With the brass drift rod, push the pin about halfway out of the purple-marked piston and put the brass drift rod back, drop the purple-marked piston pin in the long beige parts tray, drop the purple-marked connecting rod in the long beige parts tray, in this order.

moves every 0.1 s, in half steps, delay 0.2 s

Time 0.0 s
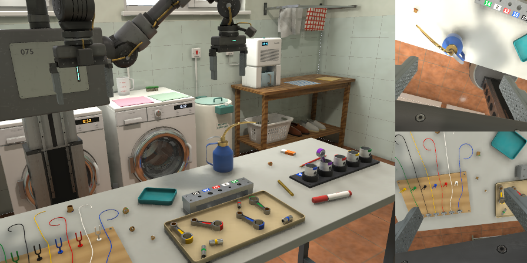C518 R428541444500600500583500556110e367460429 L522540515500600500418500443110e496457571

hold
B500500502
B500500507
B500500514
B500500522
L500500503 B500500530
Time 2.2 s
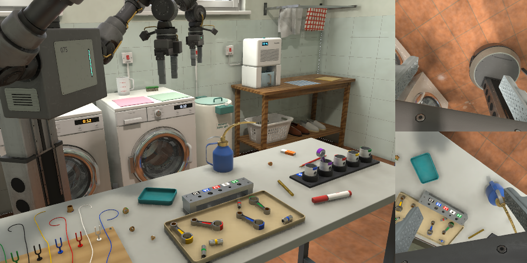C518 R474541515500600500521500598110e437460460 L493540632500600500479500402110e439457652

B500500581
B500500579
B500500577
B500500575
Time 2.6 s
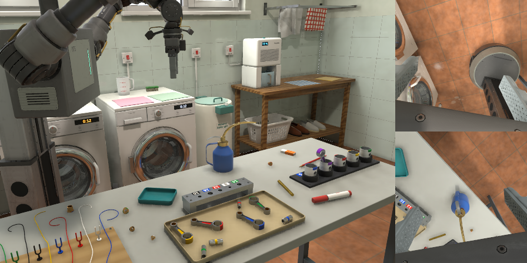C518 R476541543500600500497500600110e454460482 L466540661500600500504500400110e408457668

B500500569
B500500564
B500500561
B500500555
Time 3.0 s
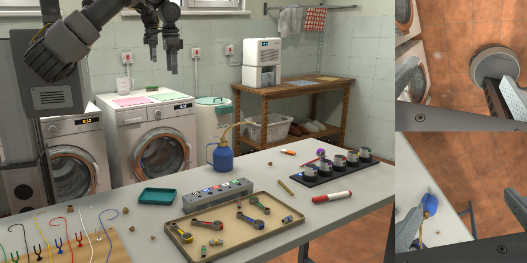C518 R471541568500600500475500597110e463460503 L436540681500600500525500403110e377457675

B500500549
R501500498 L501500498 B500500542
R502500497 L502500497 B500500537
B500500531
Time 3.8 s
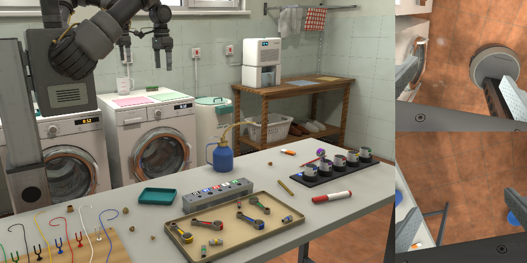C518 R460541594500600500452500588110e469460531 L398540695500600500548500412110e341457674

hold
hold
hold
hold
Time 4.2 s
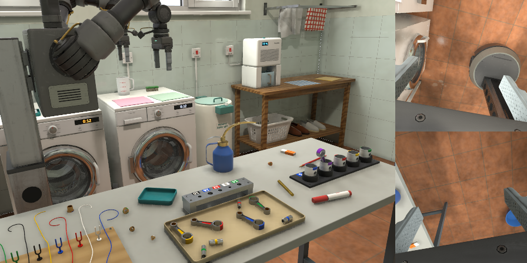C518 R460541594500600500451500587110e469460533 L397540695500600500549500413110e339457674

B501500500
B506500500
B513500500
B520500500
B527500500
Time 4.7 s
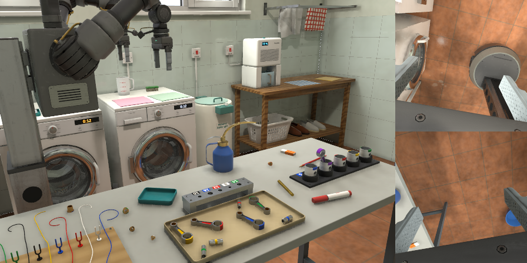C518 R460540595500600500451500587110e470460533 L398540695500600500549500413110e340457674

B535500499
B541500499
B546500499
B552500499
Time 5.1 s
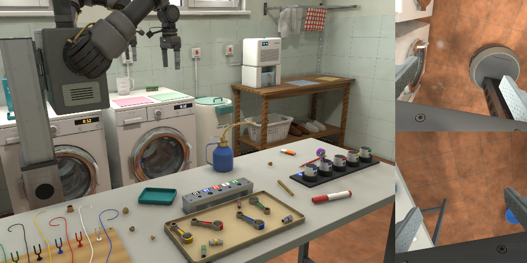C518 R471540600500600500451500587110e480460539 L408540701500600500549500413110e350457680

B556500499
B560500499
B565500499
B567500499
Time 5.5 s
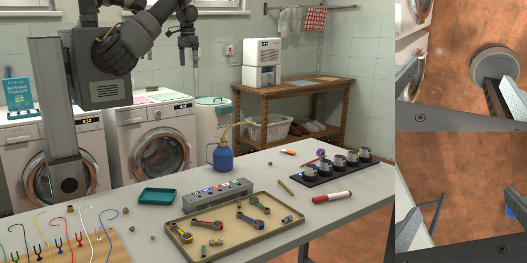C518 R490541611500600500451500587110e499460549 L428540711500600500549500413110e369457691

B570500499
B572500499
B572500499
B572500499
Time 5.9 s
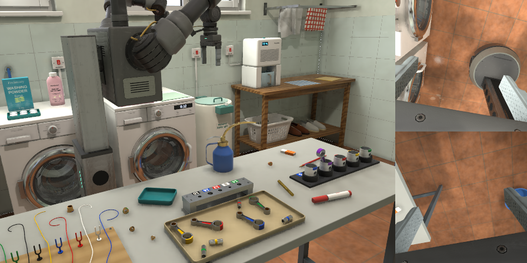C518 R516541625500600500452500587110e525460563 L454540726500600500549500413110e395457705

B571500499
B569500499
B568500499
B564500499
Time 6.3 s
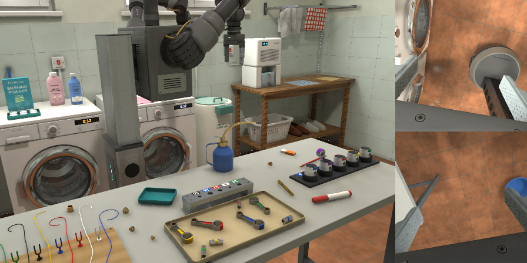C518 R544541640500600500452500588110e552460578 L482540741500600500548500413110e423457720

B561500499
B557500499
B551500499
B546500499
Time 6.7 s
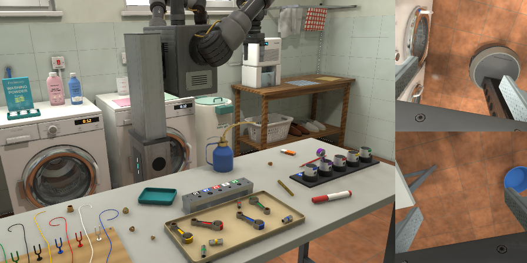C518 R569541654500600500452500588110e577460592 L507540755500600500548500412110e448457734

B540500499
B534500499
B528500499
B520500500
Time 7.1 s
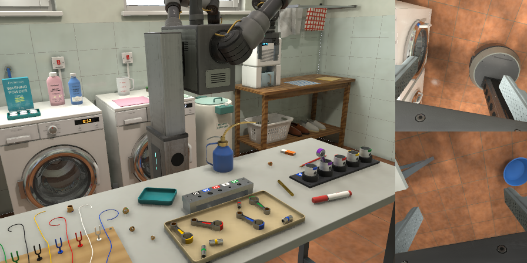C518 R587541663500600500452500588110e595460601 L526540765500600500548500412110e467457744

B513500500
hold
hold
hold
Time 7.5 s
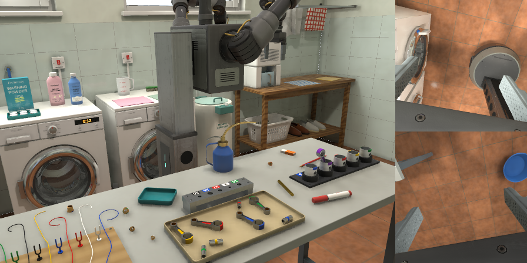C518 R596541668500600500452500588110e603460606 L535540769500600500548500412110e475457749

hold
hold
hold
hold
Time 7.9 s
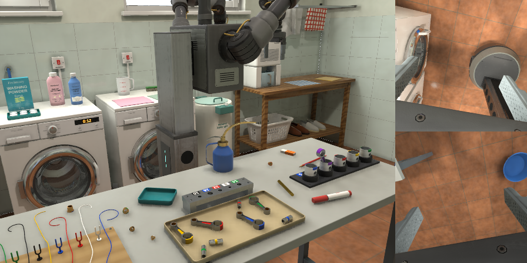C518 R595540667500600500452500588110e603460606 L534540769500600500548500412110e475457749

hold
hold
B500500496
B500500487
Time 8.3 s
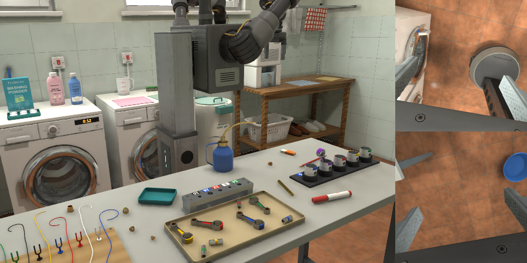C518 R595541668500600500452500588110e603460606 L534540769500600500548500412110e475457749

B500500475
R502500497 L504500498 B500500464
R504500495 L505498496 B500500454
B500500446
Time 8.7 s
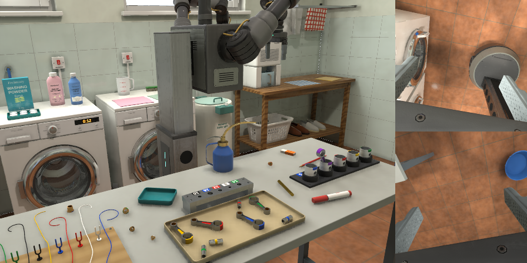C518 R597541664500600500456500590110e603460602 L540540768500600500545500411110e480457749

L502498497 B500500438
R500500497 B500500431
B500500427
B500500424
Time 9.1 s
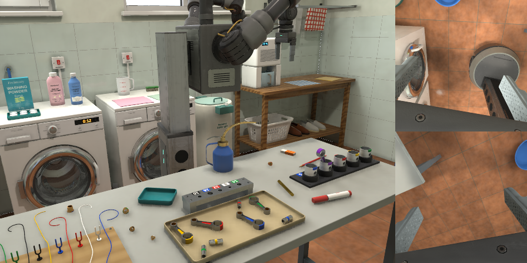C518 R605541647500600500470500596110e600460585 L565540758500600500530500405110e503457750

B500500422
B500500420
L500500497 B500500423
B500500427
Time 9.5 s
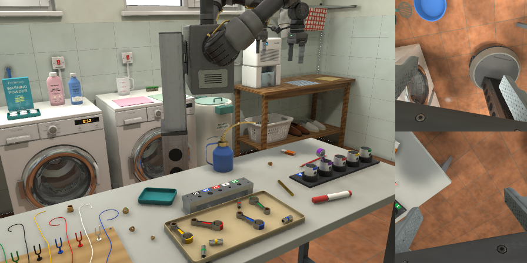C518 R610541621500600500493500600110e591460561 L596540739500600500507500400110e534457745

B500500431
B500500436
L499498502 B500500445
L498498503 B500500453
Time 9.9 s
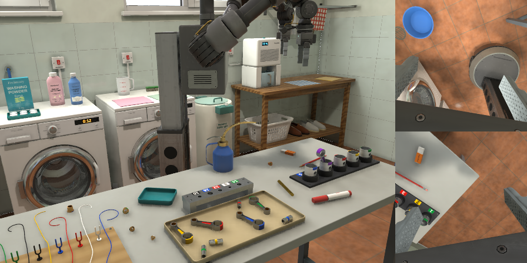C518 R609541595500600500516500599110e578460541 L623540712500600500485500401110e564457732

B500500463
B500500474
R499500504 L498500503 B500500484
R501500506 L496500505
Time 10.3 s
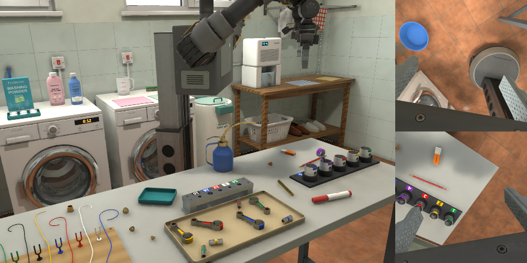C518 R605541578500600500530500595110e567460530 L636540693500600500470500404110e580456721

hold
L500502503
hold
hold
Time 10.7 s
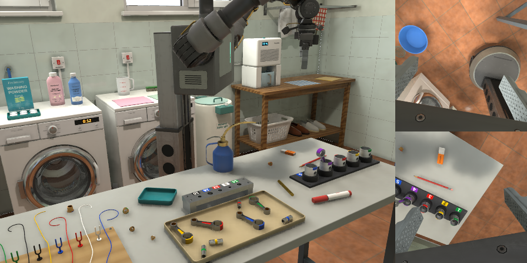C518 R605541576500600500533500595110e564460528 L638540690500600500468500405110e583457719

hold
hold
hold
R495506491500512500460e495496491
